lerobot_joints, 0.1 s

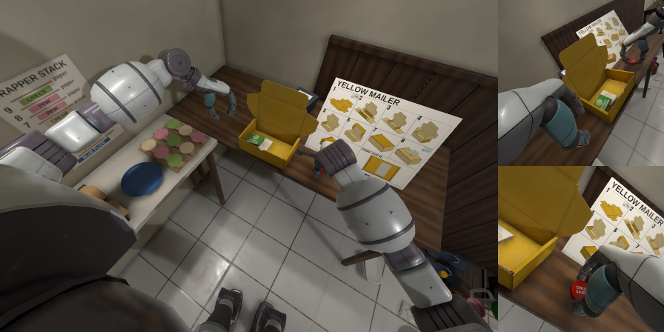R joints 32 28 -43 113 3 -87 57, 612 -95 854, 2 -1 -100, 98 -18 2, 43, tips 21 22 154, 30 85 155, 6 86 154. L joints 41 54 -31 95 82 -66 -21, 661 331 955, -12 -13 -98, -74 67 0, 38, tips 22 -29 153, 30 -87 154, 6 -87 154. Torso joints 555. Base. Camera 113 23 1521, 51 18 -84, 34 -94 0
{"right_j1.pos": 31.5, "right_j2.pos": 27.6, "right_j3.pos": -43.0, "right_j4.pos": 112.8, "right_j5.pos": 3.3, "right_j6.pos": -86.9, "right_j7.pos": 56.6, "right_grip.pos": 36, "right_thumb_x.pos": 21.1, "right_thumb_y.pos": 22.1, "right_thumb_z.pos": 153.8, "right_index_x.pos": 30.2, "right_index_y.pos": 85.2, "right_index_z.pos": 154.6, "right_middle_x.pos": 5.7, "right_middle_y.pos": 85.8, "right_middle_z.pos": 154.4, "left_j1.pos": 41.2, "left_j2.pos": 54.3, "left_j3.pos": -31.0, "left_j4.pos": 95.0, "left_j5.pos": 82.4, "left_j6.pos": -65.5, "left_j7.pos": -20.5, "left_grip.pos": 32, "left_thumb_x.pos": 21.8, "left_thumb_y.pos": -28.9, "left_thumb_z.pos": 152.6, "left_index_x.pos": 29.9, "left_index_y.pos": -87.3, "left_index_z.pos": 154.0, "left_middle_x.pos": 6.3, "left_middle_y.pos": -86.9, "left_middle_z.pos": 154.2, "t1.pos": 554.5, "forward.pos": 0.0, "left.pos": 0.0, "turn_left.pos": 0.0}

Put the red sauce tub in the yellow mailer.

{"right_j1.pos": 34.1, "right_j2.pos": 27.1, "right_j3.pos": -41.2, "right_j4.pos": 116.5, "right_j5.pos": 5.7, "right_j6.pos": -92.9, "right_j7.pos": 54.7, "right_grip.pos": 23, "right_thumb_x.pos": 22.0, "right_thumb_y.pos": 34.5, "right_thumb_z.pos": 151.3, "right_index_x.pos": 29.1, "right_index_y.pos": 77.9, "right_index_z.pos": 153.2, "right_middle_x.pos": 5.7, "right_middle_y.pos": 82.0, "right_middle_z.pos": 153.1, "left_j1.pos": 41.2, "left_j2.pos": 54.2, "left_j3.pos": -31.1, "left_j4.pos": 94.8, "left_j5.pos": 82.4, "left_j6.pos": -65.5, "left_j7.pos": -20.6, "left_grip.pos": 32, "left_thumb_x.pos": 21.9, "left_thumb_y.pos": -28.6, "left_thumb_z.pos": 152.6, "left_index_x.pos": 29.9, "left_index_y.pos": -87.4, "left_index_z.pos": 154.0, "left_middle_x.pos": 6.3, "left_middle_y.pos": -86.2, "left_middle_z.pos": 154.2, "t1.pos": 554.6, "forward.pos": -0.1, "left.pos": 0.0, "turn_left.pos": 0.0}
